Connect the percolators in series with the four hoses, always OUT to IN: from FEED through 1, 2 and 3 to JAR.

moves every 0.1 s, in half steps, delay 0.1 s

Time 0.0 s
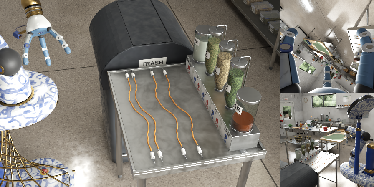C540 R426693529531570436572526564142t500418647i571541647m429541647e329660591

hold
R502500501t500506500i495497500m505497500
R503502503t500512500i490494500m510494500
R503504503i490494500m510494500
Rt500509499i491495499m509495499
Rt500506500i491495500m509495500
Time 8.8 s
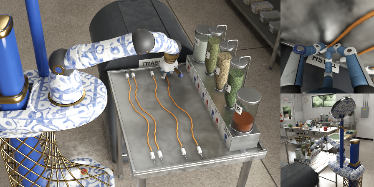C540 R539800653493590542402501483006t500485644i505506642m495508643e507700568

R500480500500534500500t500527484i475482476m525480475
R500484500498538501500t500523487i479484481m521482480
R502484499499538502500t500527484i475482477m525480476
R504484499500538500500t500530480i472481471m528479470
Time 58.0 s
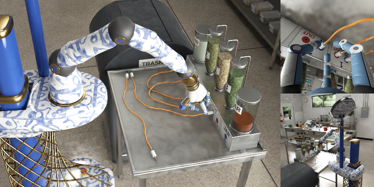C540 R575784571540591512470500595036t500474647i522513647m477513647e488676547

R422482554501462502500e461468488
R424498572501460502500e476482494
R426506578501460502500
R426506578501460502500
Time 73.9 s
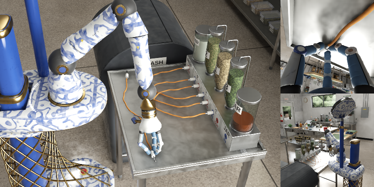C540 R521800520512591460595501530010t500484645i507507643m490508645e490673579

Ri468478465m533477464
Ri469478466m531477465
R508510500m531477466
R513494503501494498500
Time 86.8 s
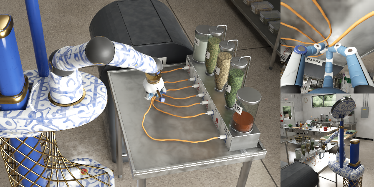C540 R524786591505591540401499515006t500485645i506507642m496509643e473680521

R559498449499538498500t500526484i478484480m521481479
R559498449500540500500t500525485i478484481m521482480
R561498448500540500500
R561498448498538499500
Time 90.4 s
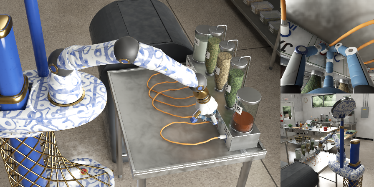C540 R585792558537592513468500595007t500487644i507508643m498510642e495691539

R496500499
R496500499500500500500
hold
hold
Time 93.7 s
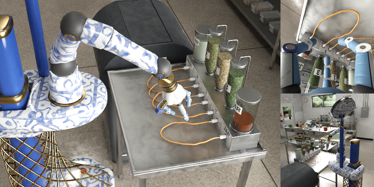C540 R548759534538592513468500595060t500462647i533519646m467519647e453662528

hold
hold
hold
hold
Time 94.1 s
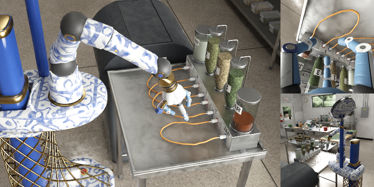C540 R548759534538592513468500595060t500462647i533519646m467519647e453662528

done
